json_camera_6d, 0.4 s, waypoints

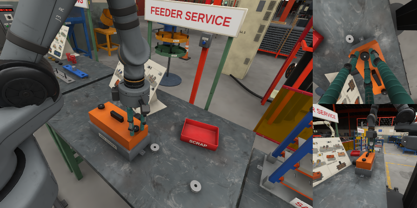R -83 94 588, -7 80 60, -35 54 -76, 38. Base. Camera 1385, 7 -80 -60
{"arm": {"position": [-0.083, 0.094, 0.588], "rotation": [0.936, 0.260, -0.239, -0.346, 0.543, -0.765], "gripper": 0.038}, "base": [0.000, 0.000, 0.000]}

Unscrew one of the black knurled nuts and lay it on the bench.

{"arm": {"position": [-0.083, 0.094, 0.587], "rotation": [0.243, 0.595, -0.766, -0.968, 0.093, -0.234], "gripper": 0.038}, "base": [0.000, 0.000, 0.000]}
